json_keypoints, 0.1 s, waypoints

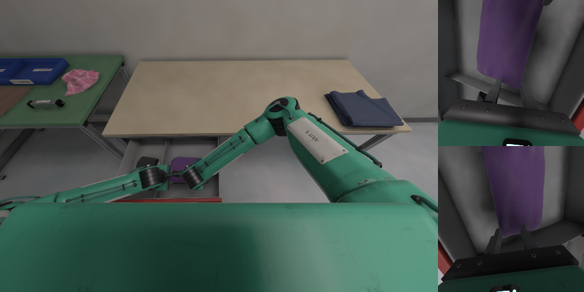R 391 95 716, 36 1 -93, 93 1 36, 41. L 390 251 714, 36 -1 -93, -93 -1 -36, 42. Base. Head 0 57. Camera 124 2 1428, 54 0 -84, 0 -100 0
{"right": {"points": [347.9, 94.2, 828.4, 362.2, 94.4, 705.4, 419.2, 95.3, 727.1]}, "left": {"points": [346.6, 251.9, 826.3, 361.1, 250.2, 703.3, 418.8, 251.1, 725.6]}, "base": [0.0, 0.0, 0.000], "head": [0.001, 1.000]}

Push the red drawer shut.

{"right": {"points": [350.0, 95.2, 848.5, 364.3, 95.4, 725.5, 421.3, 96.1, 747.3]}, "left": {"points": [346.5, 251.6, 846.1, 362.3, 250.6, 723.1, 420.4, 251.4, 746.5]}, "base": [-0.5, 0.6, 0.000], "head": [0.003, 0.999]}
